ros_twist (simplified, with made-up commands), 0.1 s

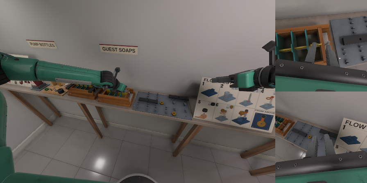R 516 -325 1123, 75 35 -57, 42 -91 0, 18. L 648 145 924, 55 -27 -79, -44 -90 0, 24. Base. Camera 139 6 1351, 76 6 -65, 8 -100 0

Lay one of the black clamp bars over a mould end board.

right_twist: {linear: {x: 0.000, y: 0.000, z: 0.000}, angular: {x: 0.00, y: 0.00, z: 0.00}}
right_gripper: {position: 0.018}
left_twist: {linear: {x: 0.001, y: -0.101, z: 0.012}, angular: {x: 0.06, y: 0.16, z: -0.70}}
left_gripper: {position: 0.027}
cmd_vel: {linear: {x: 0.000, y: 0.000}, angular: {z: 0.00}}
